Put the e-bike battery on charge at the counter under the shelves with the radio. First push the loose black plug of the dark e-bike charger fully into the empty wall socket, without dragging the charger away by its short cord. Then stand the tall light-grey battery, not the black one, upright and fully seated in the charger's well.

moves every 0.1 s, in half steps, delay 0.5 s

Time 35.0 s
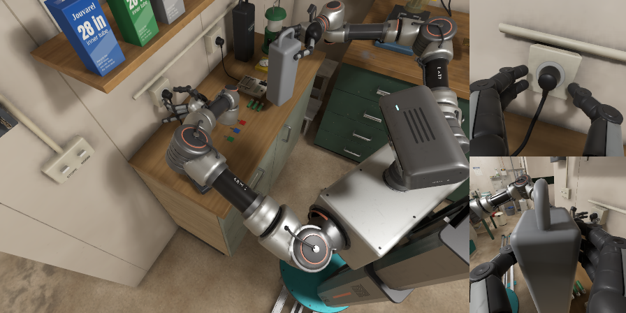C558 R540640447424512436436500576071t500454645i523543646m500543646r477543647e662636449 L433676433407497537537487592059t500540645i523463647m500463647r477402633e465634342

L511506477493490462500t500518500i500483500m500483500r500499499
L514508472490488451500t500519499i500481499m500481499
L516508467490488444500t500520499i500481499m500481499
L516508465491486442500t500520499i500481499m500481499
L512506462492486439500t500514500i500487500
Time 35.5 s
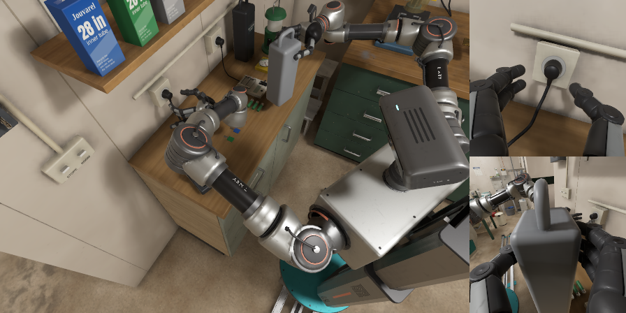C558 R540640447424512436435500576071t500454645i523543646m500543646r477543647e662636449 L440677428407502536535486593067t500543645i523458647m500458647r477398630e465632341

L510504461494486439500
L507502458496484440500t500504500
L505502454498484439500
L504500450500484439500
L502498449503484440500
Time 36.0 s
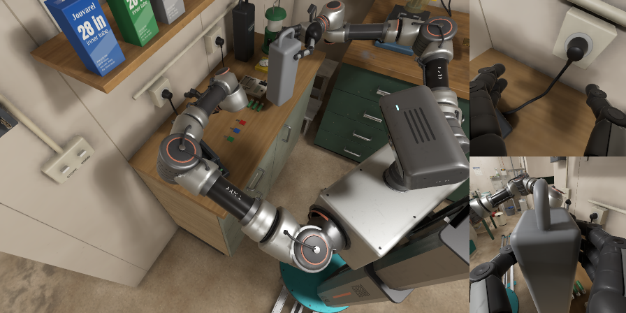C558 R540640447424512436436500576071t500454645i523543646m500543646r477543647e662636449 L444681420416549523516482597123t500570645i523429646m500429646r477397629e460631334

L498498446505484441500e471526446
L497496442505482441500e472526438
L498496437507482441500
L496498434510482442500
L494500432512480441500
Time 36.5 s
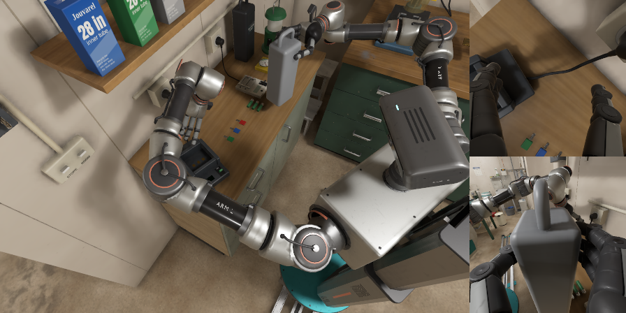C558 R540640447424512436436500576071t500454645i523543646m500543646r477543647e662636449 L446682408454588512491481598126t500576645i523426647m500426646r477397629e452636322

L493502429514480442500
L494504426517480444500
L497506423517478444500
L498512427516478448500
L498516433515478457500
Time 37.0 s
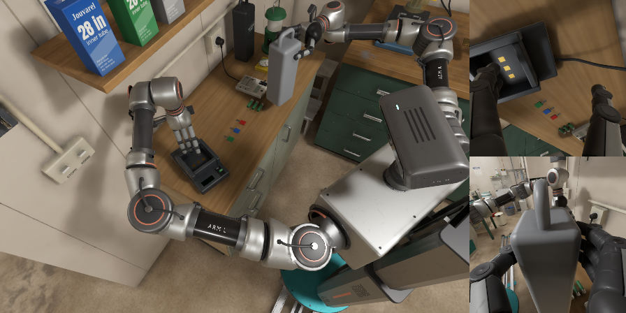C558 R540640447424512436436500576071t500454645i523543646m500543646r477543647e662636449 L447682393504599516465486593126t500576645i523426647m500426646r477397629e445645305

L500512449511484469500
L501508466507490478500
L502504482504494488500
L501502491501498496500
hold
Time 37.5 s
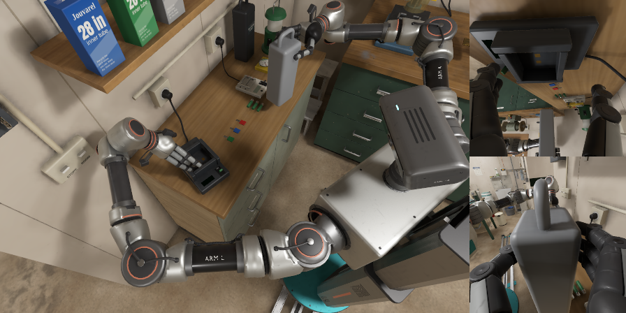C558 R540640447424512436436500576071t500454645i523543646m500543646r477543647e662636449 L447683375545582536443495582126t500576645i523426647m500426646r477397629e442658279

hold
R490478484 L506510500
R475468470e482480498 L511524501
R461460458e473472496 L513534500
R452460451e467472496 L513536500
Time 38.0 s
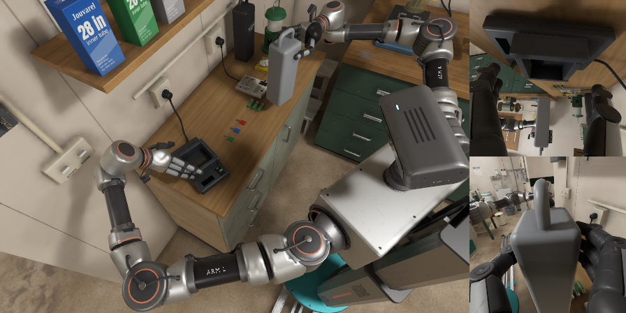C558 R540640447424512436436500576071t500454645i523543646m500543646r477543647e662636449 L447685369553573543436500577126t500576645i523426647m500426646r477397629e444663268

R443466443e461474496 L510532499500498500500
R437478439e455482498 L506528498
R434486436e449486500 L503524497
R431490433e446478495 L501520497t500497500i500503500m500504501
R431490433499502503500e442478492 L501512496t500491500i500509500m500509501
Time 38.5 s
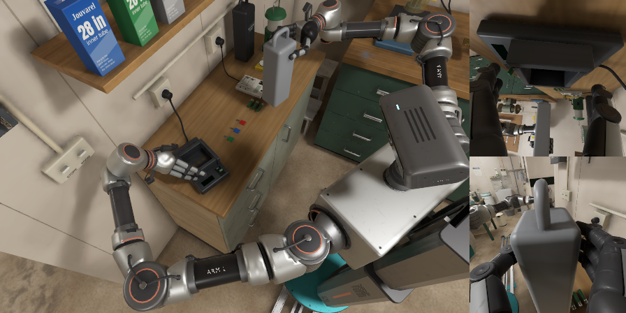C558 R533635441424513436435500576071t500454645i523543646m500543646r477543647e658632449 L449691370553573543437500577126t500576645i523426647m500426646r477397629e444664267

R432492430e440480491 Lt500498500i500512499m500513500
R433492432e437480488 Lt500502500i500511500m500511500
R431492433 Lt500497501i500500501m500499500
R431492433 Lt500477505i500509503m500508503r500504503
R431492435497502503500e431494483 Lt500459506i500521504m500521504r500506505
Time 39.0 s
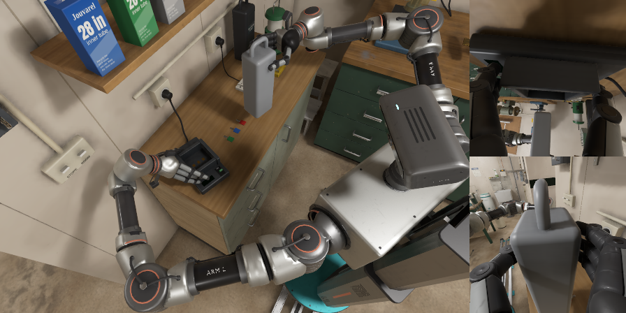C558 R515633425424513436435500576071t500454645i523543646m500543646r477543647e645626448 L449698371553573543436501577126t500575645i523428647m500427647r477397629e444666266

R431492435e430494480 Lt500454504i500533503m500531503r500506505
R433490432 Li500535502m500531502r500506505
R433488432499500504500 Li500536502r500506505
R433490432 Lt500461502i500537502m500532502r500507505
R431490435497502505500 Lr500507504
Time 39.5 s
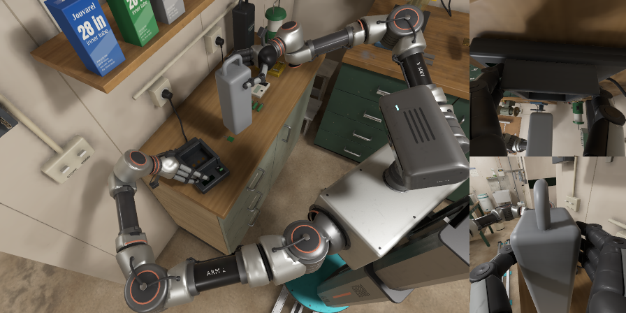C558 R494633407424512436436500577071t500454645i523543646m500543646r477543647e627623445 L449698371553573543436500577115t500570646i523435648m500438648r477399631e444666266

R434490436 Lr500506504
R441490444 L506498492t500462503r500507504
R455492454 L509498489r500507504
R476500472 L510498486501500502500
R494506489 L511498488
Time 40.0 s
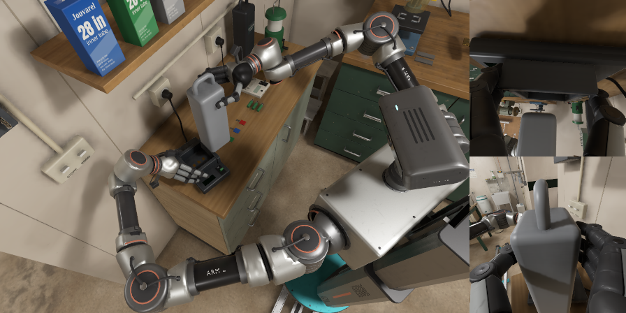C558 R475634389424511436436500577071t500454645i523543646m500543646r477543647e606623438 L449698371552573544436500577110t500566646i523435648m500438648r477408638e444666266

R504500501 L511498488500500500500m500531502r500503501
L511498488
R506486498 Lm500531502r500503501
R504488494499500503500
L506498494500500500500
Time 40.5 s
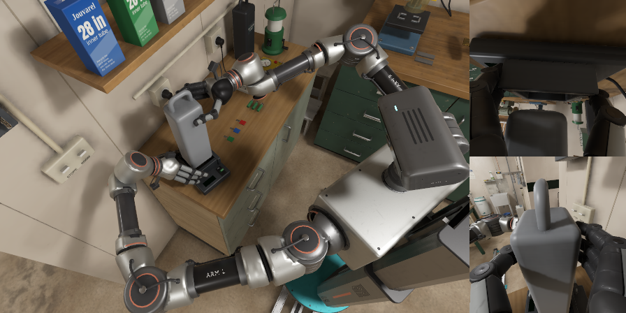C558 R461637377423510437436500577071t500454645i523543646m500543646r477543647e591628431 L450698369552573544435500576110t500566646i523435648m500438648r477418643e444666265

hold
hold
hold
hold
R507488496
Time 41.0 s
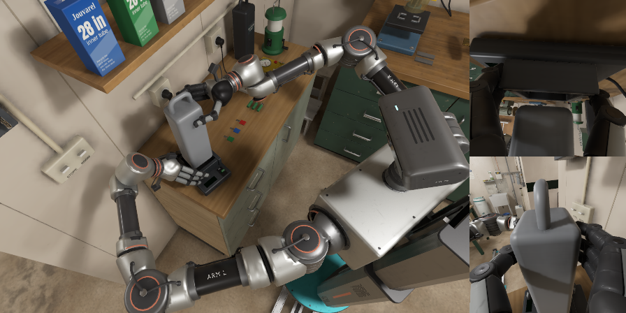C558 R461638377423510437437500577071t500454645i523543646m500543646r477543647e590629432 L451698369552573545434500575109t500566646i523436648m500439648r477421644e445666263

R508486497
hold
hold
hold
R503494497499496504500 L506498492
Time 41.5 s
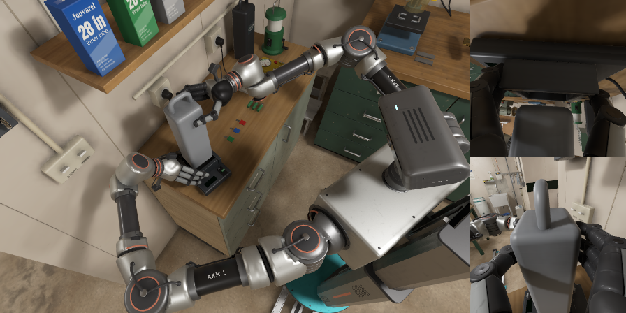C558 R461638377423510437437500577071t500454645i523543646m500543646r477543647e590630432 L451698369551573545434500575109t500566646i523436648m500439648r477421645e445666263

R502500499497492505500
R503508501497492503500 L506500492
R504508499 L507500489
R505508496499498503500 L507500489500502500500
R504508494
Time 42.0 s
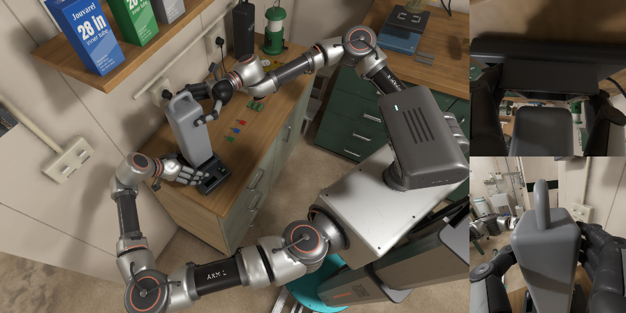C558 R461637377423510437436500577071t500454645i523543646m500543646r477543647e591629432 L451698369551573545434500575109t500566646i523436648m500439648r477421645e445666263

R504514494
R503518497
R504522499
R503522497
R504518494
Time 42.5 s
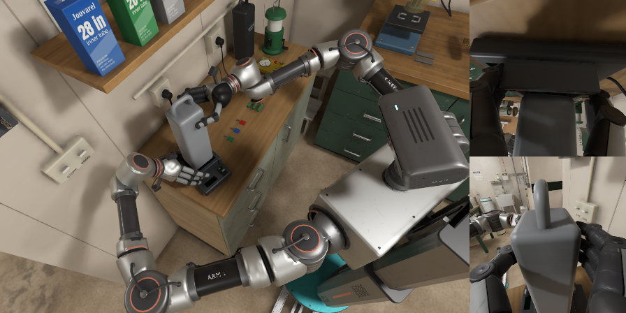C558 R461642378426508433433500574071t500454645i523543646m500543646r477543647e589632432 L451698368551573545434500575108t500566646i523437648m500440648r477421645e445666262

R504508494
R505498496 Lm500528502r500501501
hold
hold
hold
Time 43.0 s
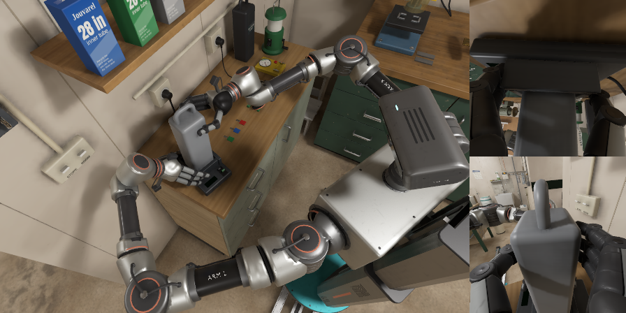C558 R461650378426508433433500574071t500454645i523543646m500543646r477543647e588639434 L451698368551573545434500575108t500567646i523437648m500441649r477421645e445666262

R503500497500500500500t500521497i500488499m500488499r500488499
Rt500501500i500499500m500500501r500500501 Lt500470504i500526502m500520502
R503498497t500499500i500501500m500501500r500501500 Lt500490502i500509501m500507501
Rt500498500i500501500m500501500r500501500 Lt500501500i500499500m500499500
Rt500498500i500501500m500501500r500501500 Li500498500m500498500
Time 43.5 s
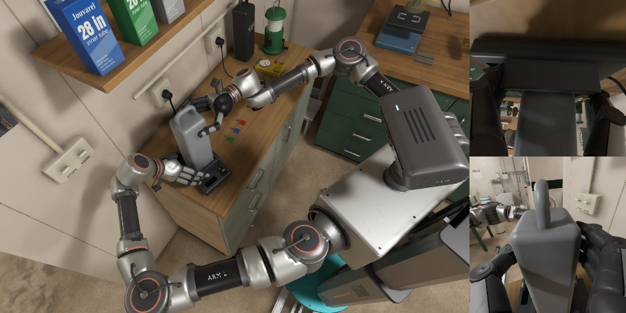C558 R461652378426508433433500574071t500454645i523543646m500543646r477543647e588640434 L451698368551573545434499575108t500567646i523437648m500441649r477422645e445666262

R501502496t500497500i500501500m500501500r500501500 L501500496t500500501i500497500m500498500
Rt500492500i500507500m500508500r500507500 Lt500500501i500497500m500497500
R501504497t500487500i500514499m500515499r500514499 Lt500502501i500495500m500492500r500495498
R511502507t500486500i500516499m500516499r500516499 Lt500502501i500494499m500490499r500486492
R522500520i500510500m500509500r500510500 L499498496t500502501i500494499m500491499r500486492
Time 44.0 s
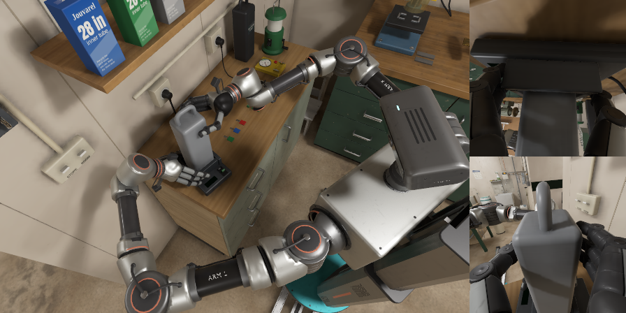C558 R462651378426508433433500574076t500452645i523547647m500547647r477547647e588640434 L452698368551573545435499576112t500570645i523437648m500440649r477422645e445666262

R532498531i500504500r500504500 L490488491m500495499r500487492
R539498533 L482474483i500497499m500497499r500488491
R541496535 L475464477500498500500r500491492
R542496536 L472458474500496500500m500499499r500495496
R546496541 L469454472500486500500r500497498
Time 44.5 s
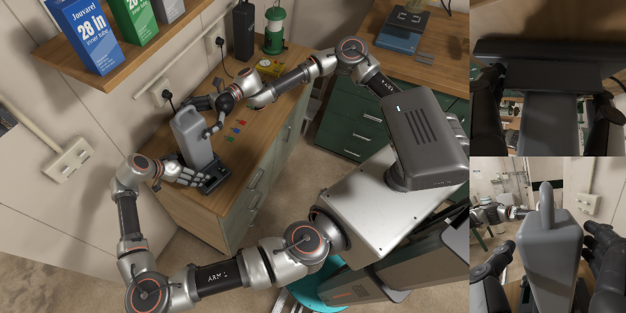C558 R463651379426508433433500574103t500440645i523561646m500561646r477561646e589640435 L452698367552573544435500576126t500576644i523430648m500431648r477415642e445666262

R547498545 L467450471500474500500
R540498537 L468450469500466500500r500496496
R529496524 L470452468500462500500
R515500512 L473462475500466500500
L482474483500476500500
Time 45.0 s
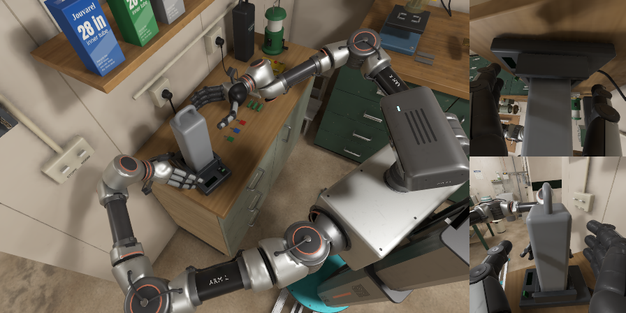C558 R474650389426508433433500574108t500437645i523563646m500562647r477562646e600638441 L446690362550573546433500574126t500576645i523426647m500427647r477402634e446664260

L489486493500488500500
hold
L500500500
hold
hold
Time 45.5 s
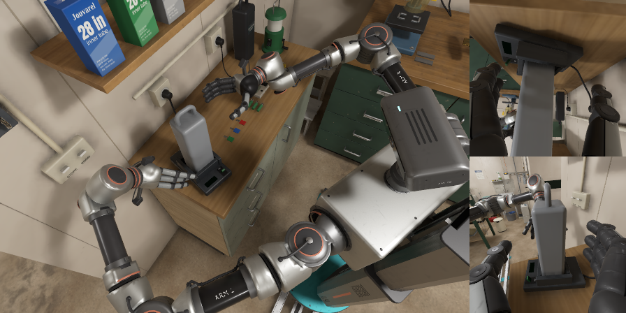C558 R482650396426508433433500574108t500436645i523563646m500562647r477562646e610636445 L437678355534573559414500550126t500576645i523426647m500426647r477398629e450661249

hold
R498500501
R495502504 L499502503
hold
R498502501
L498500501
R500500500
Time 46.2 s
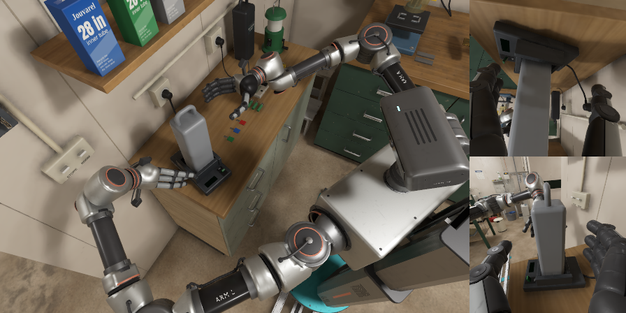C558 R482650396426508433433500574108t500436645i523563646m500562647r477562646e609636445 L437677354532573560412500548126t500576645i523426647m500426647r477398629e451661248

L500500500
hold
hold
hold
hold
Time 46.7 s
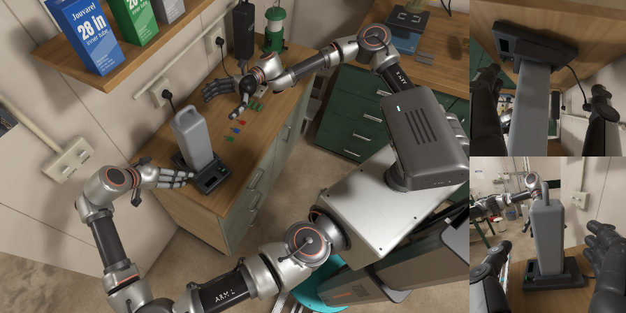C558 R481650396426508433433500574108t500436645i523563646m500562647r477562646e609636445 L436677354532573560412500548126t500576645i523426647m500426647r477398629e450661248

hold
hold
hold
hold
hold
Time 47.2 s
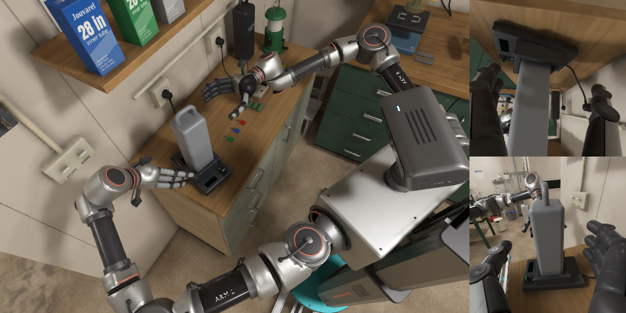C558 R481650396426508433433500574108t500436645i523563646m500562647r477562646e609636445 L436677354532573560412500548126t500576645i523426647m500426647r477398629e450661248

done
